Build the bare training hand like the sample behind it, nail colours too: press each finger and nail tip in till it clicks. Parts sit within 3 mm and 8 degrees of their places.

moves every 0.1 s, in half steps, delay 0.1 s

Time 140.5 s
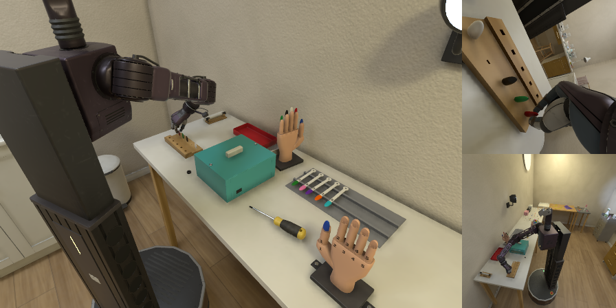C534 R427649531475591532421500438000t513530605i514546606m505537562r492534555l483533550e467581475

Rt500505500
Rt500502499
Rt501505498i501493498m500500499r500500499l500500499
R498498499t501507497i501490497m500500497r500500497l500500498
R498490499i501491497
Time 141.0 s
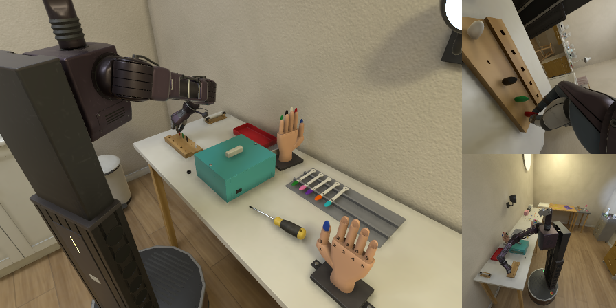C534 R427649531475591532421500438000t513532604i514543606m505537561r492534554l482533549e468581475

R499476497500502500500t500508498i501491497m500500497l500500498
R505456491500506500500t500509497i501492497m500500497r500500498l500500498
R516440479500510500500t501509497r500500498
R534432457500522500500
R550436436500532500500i501494498m500500497r500500498l500501498e608450422
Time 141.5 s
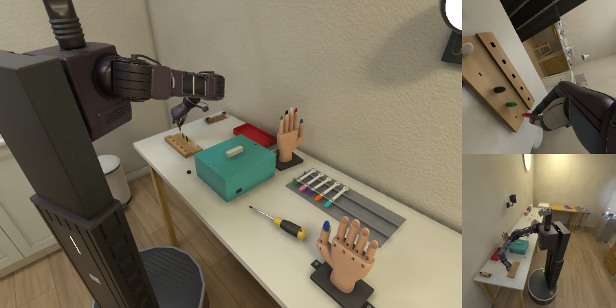C534 R432635525479591535415500448000t512531605i514541605m505537557r492534551l482533546e481574469

R562444422500540500500e606446405
R566450415500542500500
R564456414499544502500r500501499l500501499
R563462413499544502500
R563466413499544502500
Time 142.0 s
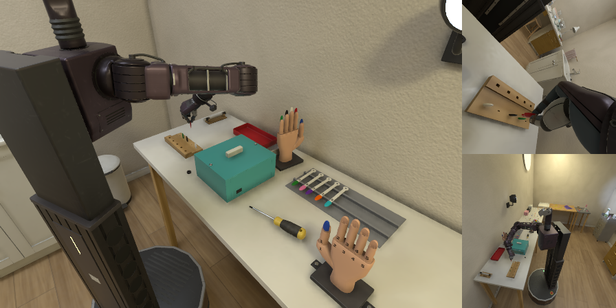C534 R449624506493591540402500481000t512531605i514542605m505537554r492534549l482535544e504561441

R563468411500544500500
R563470411498544499500i501494498r499501499
R563470411497546501500
R563472411499546502500
R563472411500546500500
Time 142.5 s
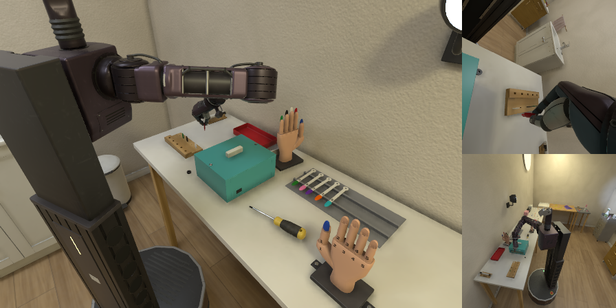C534 R467616482509591540403500523000t512531604i514542605m505537554r491535548l482535544e509553404

R562474411498546499500
R563476409498546499500
R563476409498546499500e433494366
R562476411498546499500e423498372
R562478411500546500500
